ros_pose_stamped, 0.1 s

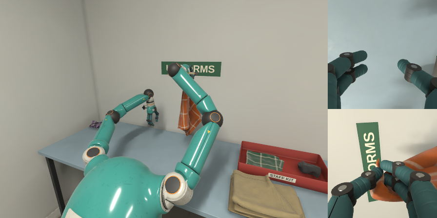R 619 -86 587, 98 -1 -21, -21 1 -98, 0, tips 0 -7 147, 12 5 148, -12 4 148. L 665 225 203, 17 -4 -98, 98 -8 17, 45, tips 0 32 145, 12 -30 147, -12 -30 147. Base. Camera -417 -470 735, 83 46 -32, 48 -88 -3
right_pose: {position: {x: 0.6189, y: -0.0862, z: 0.5869}, orientation: {x: -0.545, y: 0.554, z: -0.445, w: 0.444}}
right_gripper: {position: 0.0000}
right_thumb: {thumb_x: 0.0000, thumb_y: -0.0072, thumb_z: 0.1466}
right_index: {index_x: 0.0115, index_y: 0.0050, index_z: 0.1476}
right_middle: {middle_x: -0.0115, middle_y: 0.0043, middle_z: 0.1481}
left_pose: {position: {x: 0.6646, y: 0.2251, z: 0.2029}, orientation: {x: 0.734, y: 0.674, z: 0.047, w: 0.074}}
left_gripper: {position: 0.0447}
left_thumb: {thumb_x: 0.0000, thumb_y: 0.0315, thumb_z: 0.1454}
left_index: {index_x: 0.0115, index_y: -0.0304, index_z: 0.1468}
left_middle: {middle_x: -0.0115, middle_y: -0.0301, middle_z: 0.1466}
base: {forward: 0.0000, left: 0.0000, turn_left: 0.000}

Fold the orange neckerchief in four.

right_pose: {position: {x: 0.6186, y: -0.0862, z: 0.5869}, orientation: {x: -0.545, y: 0.554, z: -0.445, w: 0.445}}
right_gripper: {position: 0.0001}
right_thumb: {thumb_x: 0.0000, thumb_y: 0.0094, thumb_z: 0.1387}
right_index: {index_x: 0.0115, index_y: -0.0080, index_z: 0.1415}
right_middle: {middle_x: -0.0115, middle_y: -0.0104, middle_z: 0.1413}
left_gripper: {position: 0.0448}
left_thumb: {thumb_x: 0.0000, thumb_y: 0.0314, thumb_z: 0.1454}
left_index: {index_x: 0.0115, index_y: -0.0305, index_z: 0.1467}
left_middle: {middle_x: -0.0115, middle_y: -0.0302, middle_z: 0.1465}
base: {forward: 0.0001, left: 0.0002, turn_left: 0.000}
